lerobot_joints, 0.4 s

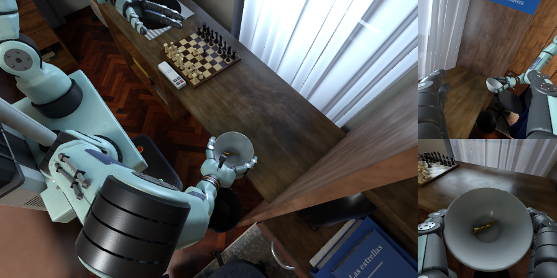R joints 61 26 4 140 87 56 -109, 459 -404 874, 79 33 -51, 36 -93 -4, 147, tips 0 -86 178, 15 83 179, -15 83 179. L joints 1 20 -9 135 65 81 -67, 489 31 1122, 27 -96 -7, -87 -27 42, 152, tips 0 92 177, 15 -91 178, -15 -91 178. Torso joints 498. Camera 221 -578 1628, 24 33 -91, 79 -61 -1
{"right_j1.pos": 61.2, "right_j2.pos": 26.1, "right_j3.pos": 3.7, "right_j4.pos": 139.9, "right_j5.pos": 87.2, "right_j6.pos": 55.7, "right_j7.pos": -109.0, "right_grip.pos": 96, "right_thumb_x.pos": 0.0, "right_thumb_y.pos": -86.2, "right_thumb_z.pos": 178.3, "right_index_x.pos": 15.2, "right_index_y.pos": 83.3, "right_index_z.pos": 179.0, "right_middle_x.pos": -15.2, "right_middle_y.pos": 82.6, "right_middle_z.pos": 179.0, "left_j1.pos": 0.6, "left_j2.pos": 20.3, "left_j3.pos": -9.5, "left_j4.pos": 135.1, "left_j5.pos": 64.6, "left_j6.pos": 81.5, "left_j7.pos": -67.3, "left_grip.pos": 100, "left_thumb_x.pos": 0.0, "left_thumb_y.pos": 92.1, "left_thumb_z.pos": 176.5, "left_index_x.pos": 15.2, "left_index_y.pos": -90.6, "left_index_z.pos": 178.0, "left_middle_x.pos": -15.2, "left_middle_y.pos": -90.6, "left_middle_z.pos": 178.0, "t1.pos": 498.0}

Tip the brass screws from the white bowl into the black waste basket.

{"right_j1.pos": 72.6, "right_j2.pos": 34.7, "right_j3.pos": -0.5, "right_j4.pos": 142.2, "right_j5.pos": 81.4, "right_j6.pos": 63.8, "right_j7.pos": -123.1, "right_grip.pos": 86, "right_thumb_x.pos": 0.0, "right_thumb_y.pos": -63.5, "right_thumb_z.pos": 184.5, "right_index_x.pos": 15.2, "right_index_y.pos": 61.5, "right_index_z.pos": 183.9, "right_middle_x.pos": -15.2, "right_middle_y.pos": 56.2, "right_middle_z.pos": 183.9, "left_j1.pos": 0.6, "left_j2.pos": 20.2, "left_j3.pos": -9.5, "left_j4.pos": 135.1, "left_j5.pos": 64.7, "left_j6.pos": 81.4, "left_j7.pos": -67.3, "left_grip.pos": 100, "left_thumb_x.pos": 0.0, "left_thumb_y.pos": 92.1, "left_thumb_z.pos": 176.5, "left_index_x.pos": 15.2, "left_index_y.pos": -90.6, "left_index_z.pos": 178.0, "left_middle_x.pos": -15.2, "left_middle_y.pos": -90.6, "left_middle_z.pos": 178.0, "t1.pos": 497.9}
